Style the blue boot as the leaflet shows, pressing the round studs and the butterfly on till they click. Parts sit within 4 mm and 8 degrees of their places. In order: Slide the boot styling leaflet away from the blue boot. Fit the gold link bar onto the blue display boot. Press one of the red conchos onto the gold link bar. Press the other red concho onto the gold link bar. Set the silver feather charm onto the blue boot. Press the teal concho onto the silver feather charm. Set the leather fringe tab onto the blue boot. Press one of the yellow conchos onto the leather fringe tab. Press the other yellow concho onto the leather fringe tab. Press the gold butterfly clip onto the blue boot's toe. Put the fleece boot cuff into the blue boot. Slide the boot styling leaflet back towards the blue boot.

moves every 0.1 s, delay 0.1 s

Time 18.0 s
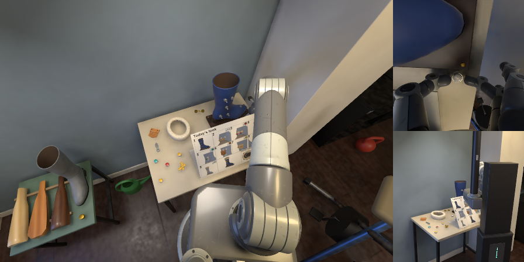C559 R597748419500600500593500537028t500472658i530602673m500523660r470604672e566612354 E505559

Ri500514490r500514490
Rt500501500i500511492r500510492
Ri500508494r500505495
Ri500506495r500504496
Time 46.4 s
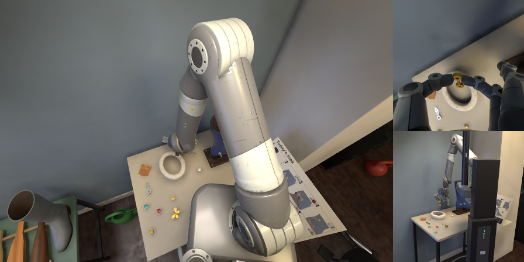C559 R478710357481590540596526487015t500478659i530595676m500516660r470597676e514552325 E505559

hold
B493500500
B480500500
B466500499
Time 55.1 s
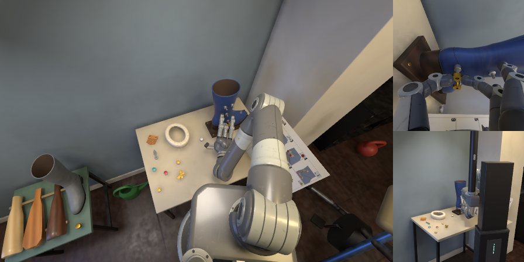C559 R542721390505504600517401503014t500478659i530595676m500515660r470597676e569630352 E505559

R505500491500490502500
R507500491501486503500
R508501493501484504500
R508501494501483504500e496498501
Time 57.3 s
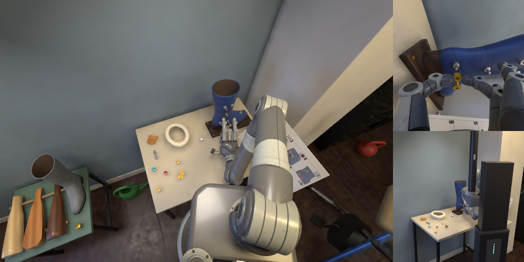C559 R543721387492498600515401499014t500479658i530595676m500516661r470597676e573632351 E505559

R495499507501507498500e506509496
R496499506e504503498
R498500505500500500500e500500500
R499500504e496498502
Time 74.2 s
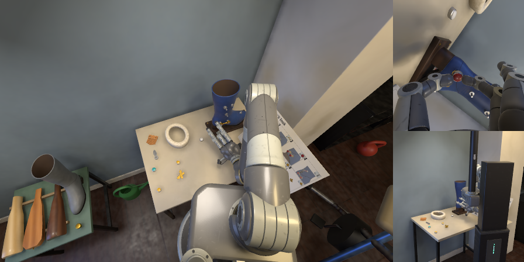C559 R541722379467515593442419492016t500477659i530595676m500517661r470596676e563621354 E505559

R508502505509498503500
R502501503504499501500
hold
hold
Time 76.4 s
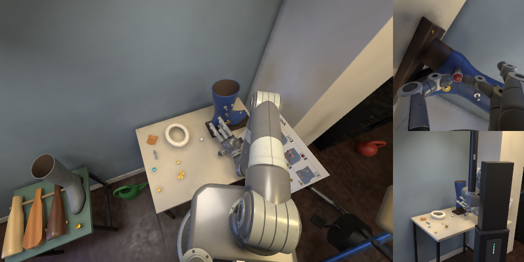C559 R542722392464499593447418479016t500477659i530595676m500517661r470596676e566627353 E505559

hold
R499500502
R498500505
R497500507
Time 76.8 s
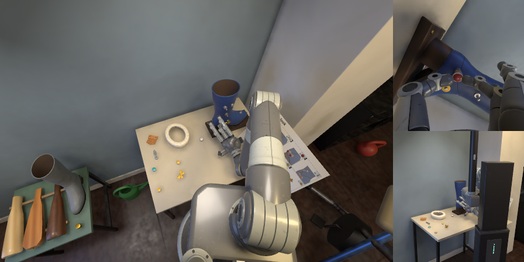C559 R541722392464499593447418479017t500477658i530595676m500517661r470596676e566627353 E505559

R496500509
R496500511
R495500512
hold
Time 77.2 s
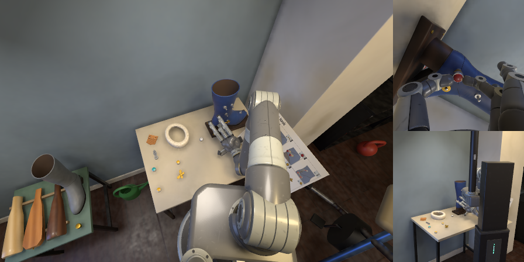C559 R541722393464499593447418479017t500478657i530595676m500518659r470596676e565627354 E505559

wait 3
R496499508
R498499504
R499500501
R500500498
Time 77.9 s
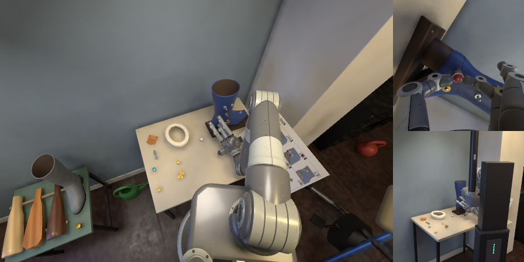C559 R541722393464499593447418479017t500478657i530595676m500518659r470596676e565626354 E505559

R500500498
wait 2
Rt500505497m500492496
Rt500500499m500499500
Rt500498500m500502500
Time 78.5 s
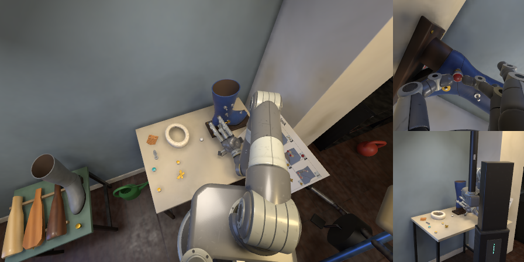C559 R541721392464499593447418479017t500477659i530595676m500517661r470596676e566627353 E505559

Rt500497500m500503500
Rt500496500i500502499m500506500r500502499
Rt500496500i500515492m500506500r500515491
Rt500498500i500517491r500521487
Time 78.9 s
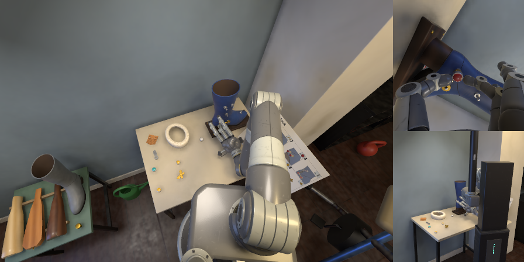C559 R541722392464499593447418479024t500474658i530597675m500521661r470597676e566627353 E505559

Ri500516490r500519487
Ri500514489r500514490
Ri500512491r500509493
Ri500509493r500506495
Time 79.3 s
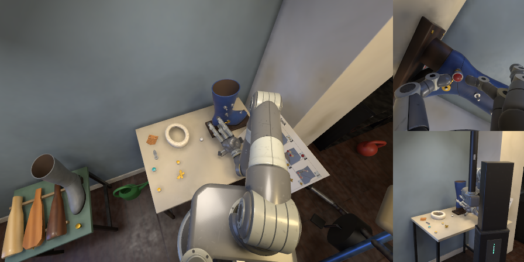C559 R541722392464499593447418479028t500473658i530618662m500524661r470620661e566627353 E505559

hold
hold
R502500496m500500499
R503499492
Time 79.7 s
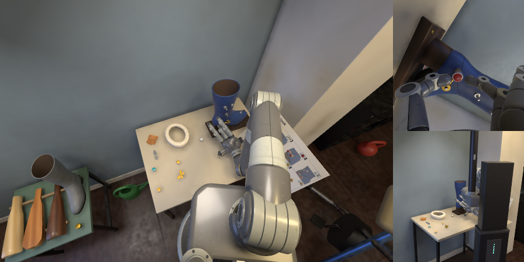C559 R541722392464499593447418479028t500473658i530625657m500524661r470624657e566627353 E505559

R505497489502502500500
R507494488505504501500t500497500m500504500
R509485491508507502500
R511475496510510502500e545505482
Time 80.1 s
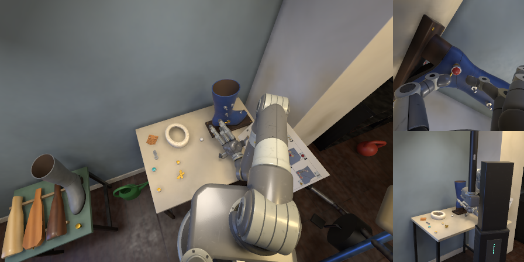C559 R544719387469494595447419477031t500472658i530625657m500526660r470624657e573629351 E505559

R514465500510510502500m500501500e549496479
R516458503508509502500e548484478
R516454504506507501500e541476479
R515454505505506500500e529471484
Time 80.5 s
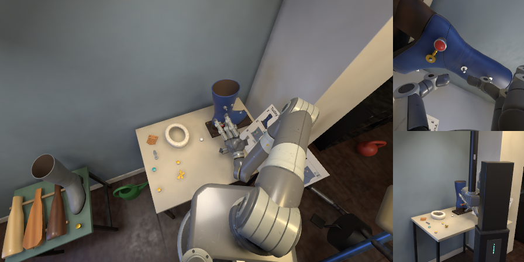C559 R550703387484482597445420476035t500470658i530625657m500528660r470624657e593626343 E505559

R515455506503506500500
R515454506502505500500
R515454506501505499500
R515454506501505499500
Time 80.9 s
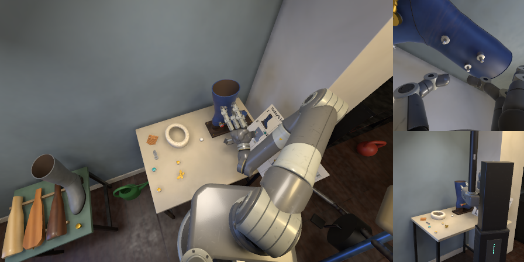C559 R558682390492479597443421478035t500470658i530625657m500528660r470624657e603610337 E505559

R515454506501505499500
R515454507500504499500e492446489
R515454507499504498500
R515454507498504498500
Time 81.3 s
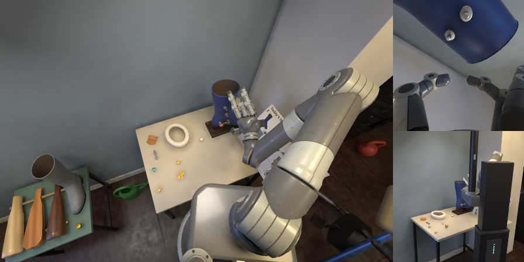C559 R566659393499480598439422484035t500470658i530625657m500528660r470624657e600580330 E505559

R516454507497505498500e487441472
R516454507497505497500e492444463
R516455506496504497500e489445457
R515457506494503496500e483446453
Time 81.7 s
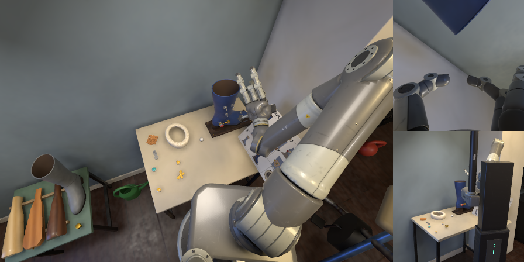C559 R573638397505485599435424492035t500470658i530625657m500528660r470624657e594553315 E505559

R512464505494503496500e475452458
R510471504494502497500e469462468
R506483503496501498500e477477481
hold
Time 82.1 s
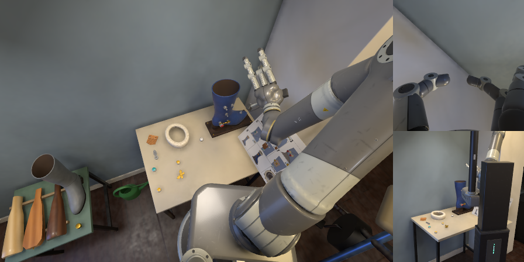C559 R577626399508493599431427500035t500470658i530625657m500528660r470624657e584537301 E505559

hold
hold
hold
B507500500
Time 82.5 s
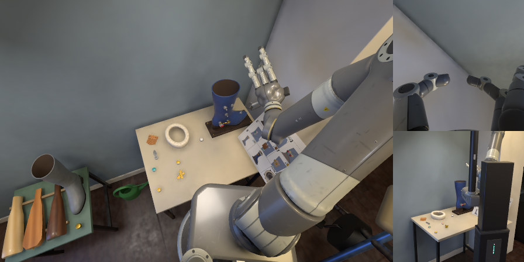C559 R577626399508493599431427500035t500470658i530625657m500528660r470624657e583537300 E505559

B520500500
B534500500
B546500500
B553500501
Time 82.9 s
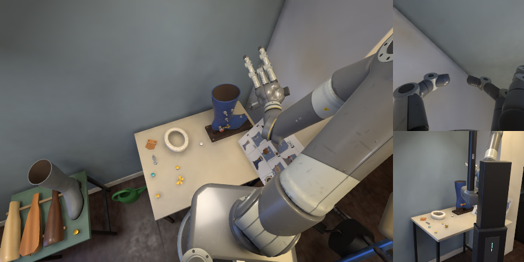C559 R577626399508493599431427500035t500470658i530625657m500528660r470624657e583537298 E505559

B553500501
B548500501
B539500500
B525500500
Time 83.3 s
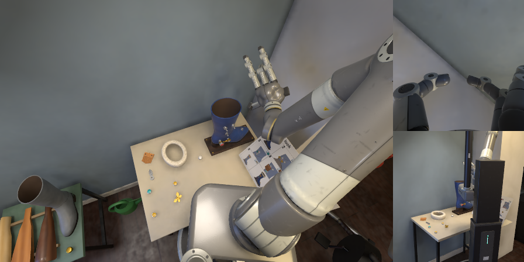C559 R577626399508493599431427500035t500470658i530625657m500528660r470624657e583537298 E505559

B510500500
hold
hold
R500500501
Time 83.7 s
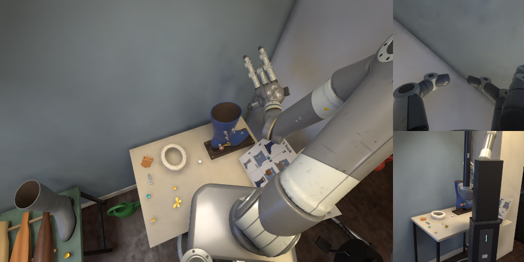C559 R577626399508493599431427500035t500470658i530625657m500528660r470624657e583537301 E505559

hold
hold
R501498499
R504492501496500498500
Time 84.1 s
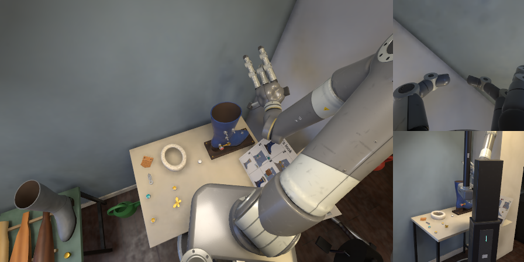C559 R577626399508493599431427500035t500470658i530625657m500528660r470624657e583537301 E505559

R508484503492501496500
R510477503489501494500e461470461
R512475503486501494500e456472455
R511481504484500493500e458478459
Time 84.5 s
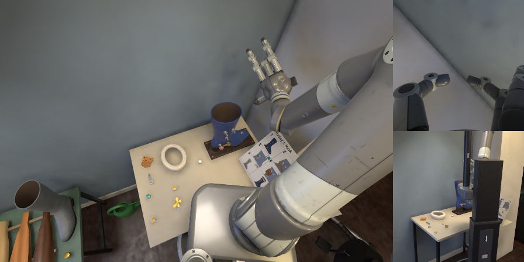C559 R582618400509505599426433510035t500470658i530624657m500528660r470624657e572528290 E505559

R507489504483499492500e466486468
R506497505483498493500e475492477
R505503505483497493500
R502509505483497493500
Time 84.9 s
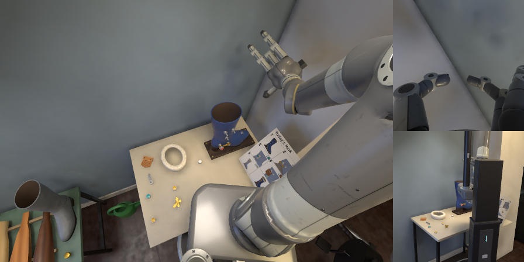C559 R585615402508528596419446523035t500470658i530624657m500528660r470624657e558521276 E505559

R501513505483496493500
R499517505484495493500
R499521505484495494500
R497525506484494494500
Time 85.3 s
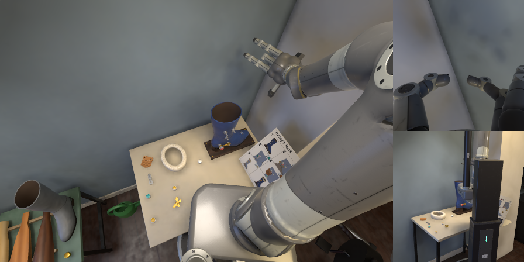C559 R585622404506550586411463528035t500470658i530624657m500528660r470624657e556521275 E505559

R496529506484493494500
R496527505486494495500e524507513
R496522504490495496500e526507510
R496520502493496497500e530509507
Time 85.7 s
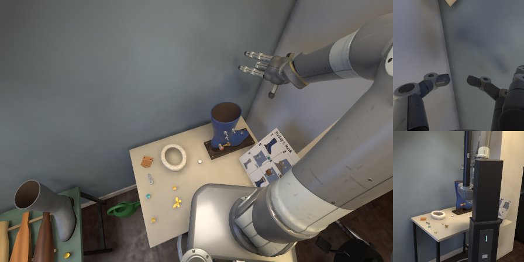C559 R583634406504567574406477526035t500470658i530624657m500528660r470624657e563523281 E505559

R495519502493496498500e538512505
R495524504492495497500e544517509
R493535506489493496500e543523520
R489545507487491495500e539529530
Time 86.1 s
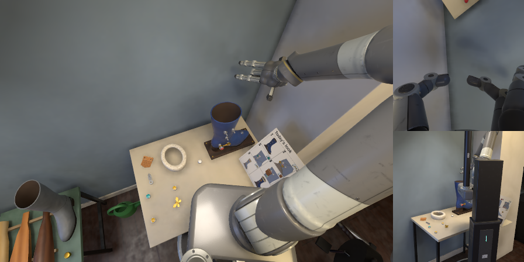C559 R581644408503575566403485521035t500470658i530625657m500528660r470624657e579528285 E505559

R487549507487490495500
R487548506488491496500
R488547504489492497500
R488546505490492497500
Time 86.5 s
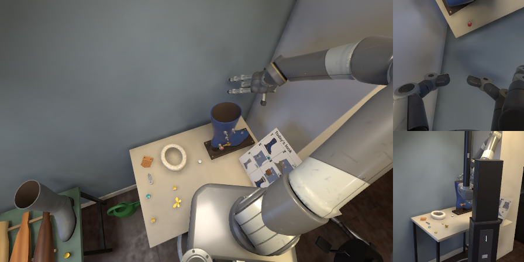C559 R576667410500587550401494509035t500470658i530624657m500528660r470624657e593542300 E505559

R488544505491492497500
R488543504492492497500
R488543504493492498500
R489543504493493498500e503533529
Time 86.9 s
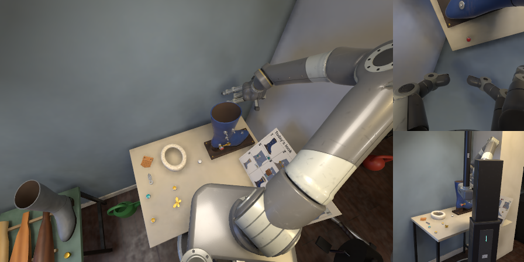C559 R570687412498593537400499496035t500470658i530624657m500528660r470624657e597555315 E505559

R489542504492492498500e502535528
R488543504492491498500e500536527
R487544504493491498500e498538526
R488546504493490498500
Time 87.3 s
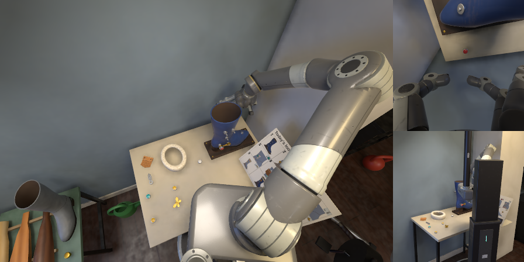C559 R564709414496597524402501481035t500470658i530624657m500528660r470624657e598576330 E505559

R488547504492488499500
R488545505492486499500
R490542504493485499500
R493535503494486500500
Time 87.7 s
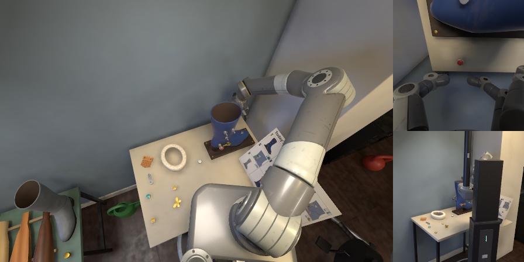C559 R559727415495599512407499463035t500470658i530624657m500528660r470624657e595591338 E505559

R496523502495489500500
R498512501497492500500
R498505500
hold
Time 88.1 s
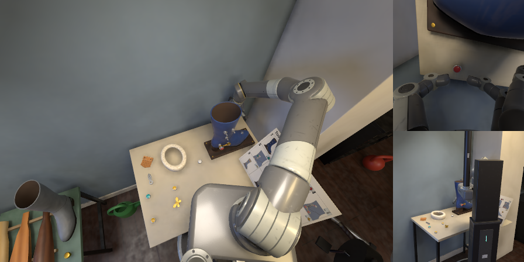C559 R558737416493600504414496449035t500470658i530624657m500528660r470624657e592604343 E505559

hold
hold
hold
R500510501
R500520502
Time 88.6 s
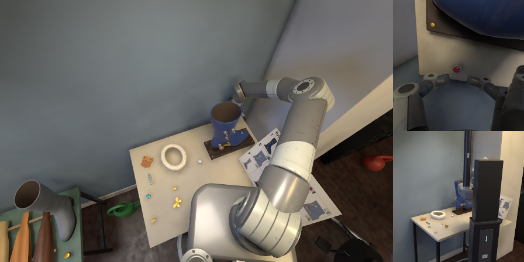C559 R558737416493600504414496449035t500470658i530624657m500528660r470624657e592604343 E505559

R500520502e498520504
R500515501
R500513500
R500511500
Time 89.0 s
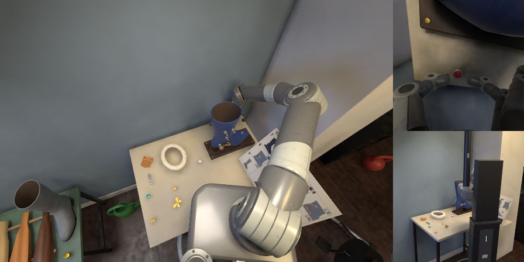C559 R558745416493600504414496450035t500470658i530624657m500528660r470624657e591611344 E505559

R500507500
hold
hold
hold
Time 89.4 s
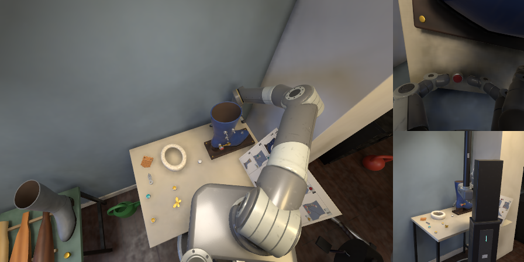C559 R558748416493600504414496450035t500470658i530624657m500528660r470624657e591613345 E505559

Rt500505500m500496500
Rt500506500m500495500
Rm500495500
Rt500504500m500495500
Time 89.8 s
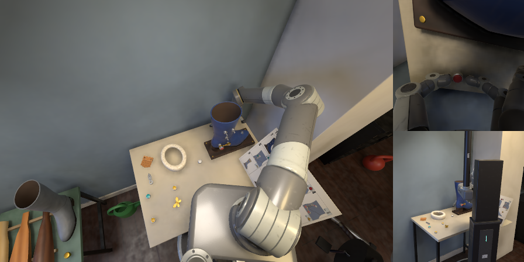C559 R558748416493600504414496450027t500474658i530624657m500524660r470624657e591613345 E505559

Rm500495500
Rt500503499m500495500
Rt500503499m500495500
Rt500504500m500495500
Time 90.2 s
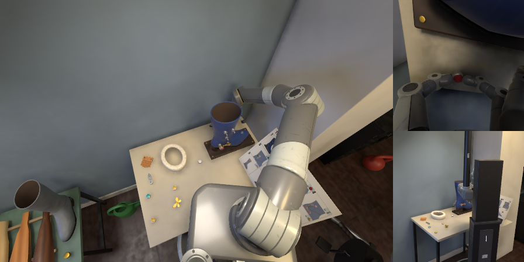C559 R558748416493600504414496450018t500477658i530624657m500518660r470624657e591613345 E505559

Rt500500499m500498499
Rt500502498i500498502m500495497r500496503
Rt500503498i500496503m500493497r500494505
Ri500496504r500494505
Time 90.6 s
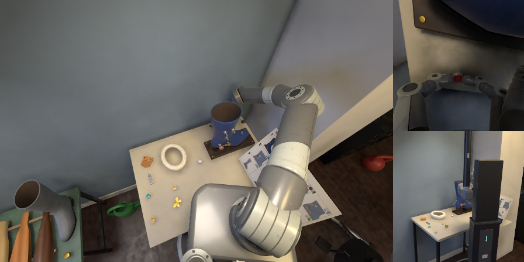C559 R558748416493600504414496450017t500477658i530622659m500517660r470621660e591613345 E505559

Rt500504498i500496503m500493497r500495504
Rt500505498i500494505r500494505
Ri500494505m500492496r500493505
R500499500t500506497i500494505m500491496r500492505
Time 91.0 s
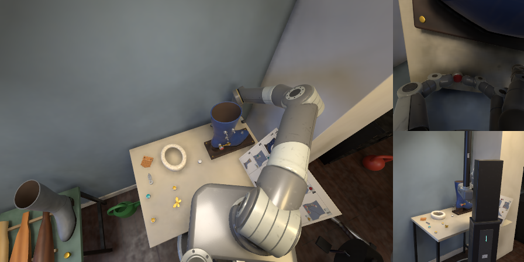C559 R558748416493600504414496450017t500477658i530617663m500517660r470615665e591613345 E505559

R500496500i500497502m500490495r500494504
R500492500t500507497i500499500m500489495r500495503
R501485500499503500500r500495503
R502479499498507501500t500508496i500502499m500488494r500495503
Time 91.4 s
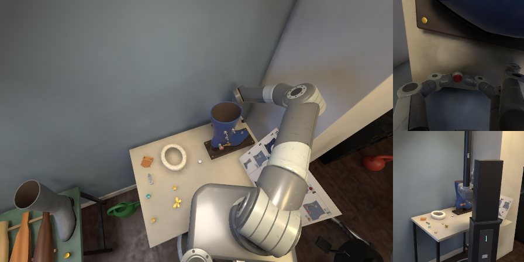C559 R558745416493600504413496450017t500477658i530610669m500517660r470607670e591612344 E505559

R504474496497511502500t500509495i500503498m500487493r500495503
R507472492497515502500i500502498m500486493r500495503
R511467489497517502500
R513463486498518501500t500510495i500497502m500484492r500495502e516469484
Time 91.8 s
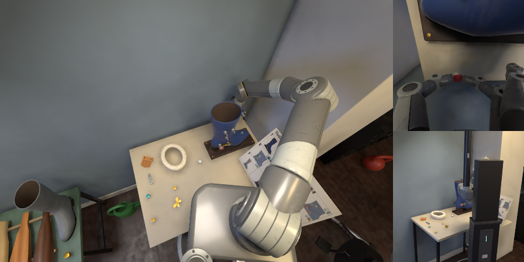C559 R560733414492600502406493468017t500477658i530610668m500517660r470601673e594603342 E505559

R516460483499518501500i500493505r500495502e518465479
R518458480499517502500
R518457479500517502500i500497502r500498501
R518457479501517502500i500502498r500498501
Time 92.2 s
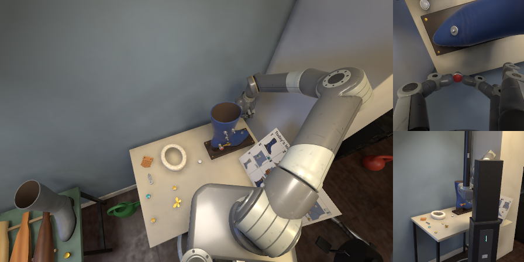C559 R568713405490599505400491499016t500477659i530604673m500517661r470596675e602582329 E505559

R518458479501517502500
R518458480502517502500i500500499
R516461482503516502500i500495503e508467464
R515464483504516503500i500493504e506470464
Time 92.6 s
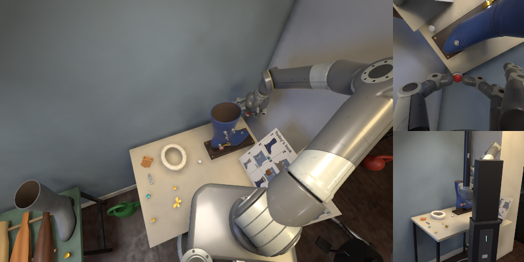C559 R575696397490599511403488521016t500477659i530605671m500517661r470595676e605568318 E505559

R513467485504517503500e502471466
R511470487505516504500e500474468
R508475489506515504500i500498501e498477470
R507478491506516504500
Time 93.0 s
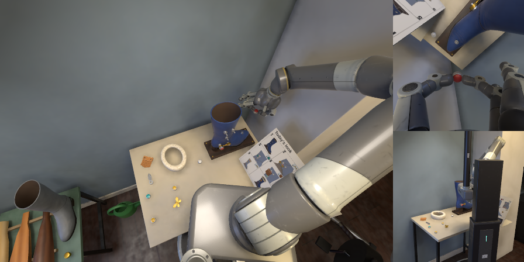C559 R581682391489597522412481544016t500477659i530600675m500517661r470595676e607554302 E505559

R506481493507516505500
R504483494508515505500
R503486494508514505500
R502489495509513506500
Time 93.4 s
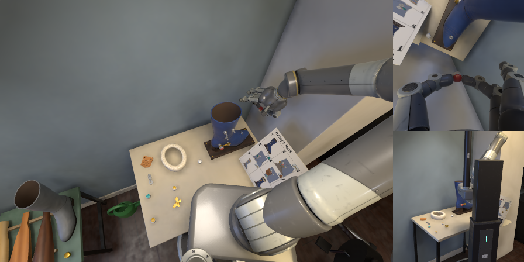C559 R583673388490593535427469561016t500477659i530599675m500517661r470595676e603545291 E505559

R502493496509513507500
R501496496509513507500
R500498496510513507500
R498501497510512508500
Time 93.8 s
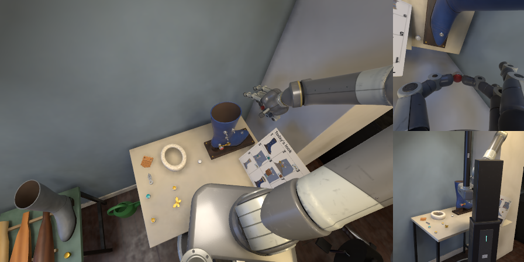C559 R584670386489585552447451569016t500477659i530599675m500517661r470595676e597538284 E505559

R497504497510511509500
R498506498511511509500
R497509498511511509500
R496512499511510509500
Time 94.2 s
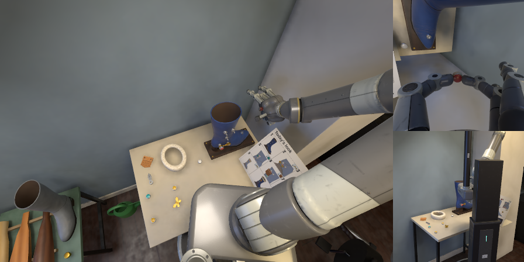C559 R583672386488575565465435568016t500477659i530599675m500517661r470595676e595537286 E505559

R495516500512509510500
R494519500512508510500
R494517499510506509500
R495513500507504506500
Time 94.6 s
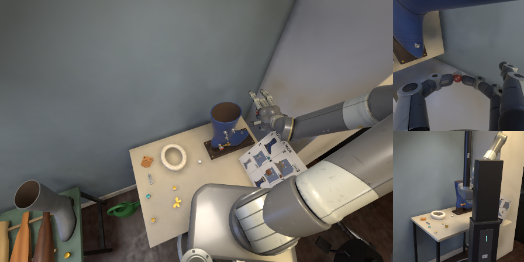C559 R580680386487559579487420558016t500477659i530598675m500517661r470595676e607549292 E505559

R496507500504502503500
hold
hold
hold
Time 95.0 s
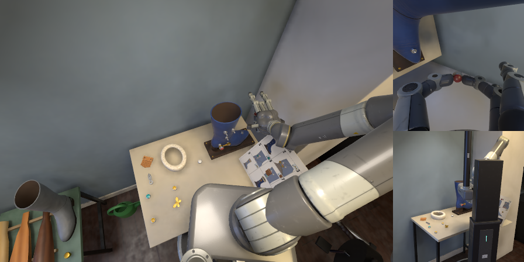C559 R579681386487556582490417555016t500477659i530599675m500517661r470595676e611553294 E505559

B497500500
B487500500
B473500500
B459500500
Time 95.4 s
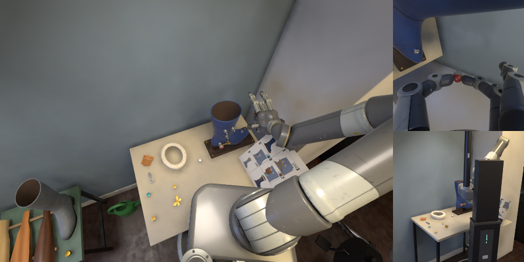C559 R579682385487557581490418556016t500477659i530599675m500517661r470595676e611553294 E505559

B450500500
B445500499
B443500499
B444500500
